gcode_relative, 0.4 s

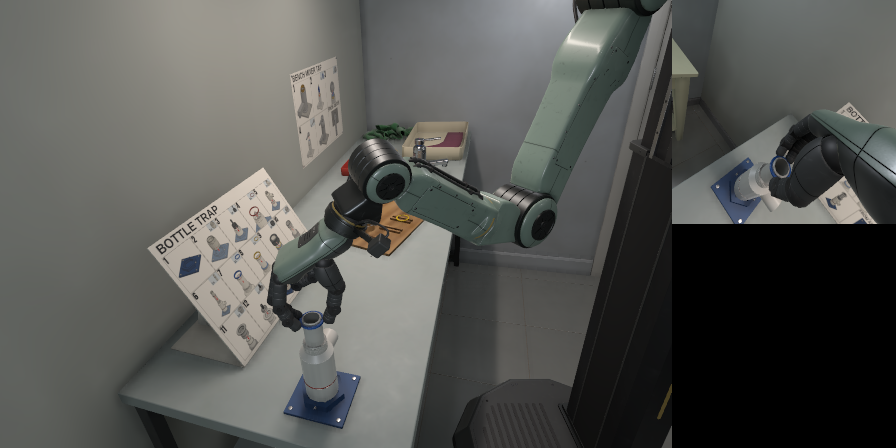R 605 282 188, -1 -3 -100, 100 6 -1, 33, tips 20 30 148, 31 82 150, 8 82 150, -14 52 67. Base. Camera 487 779 617, 11 -88 -47, -99 -7 -10

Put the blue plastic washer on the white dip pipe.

G91 G1 X-0.1 Y0.4 Z-4.9 A0.0 B0.0 C0.0 S18.7
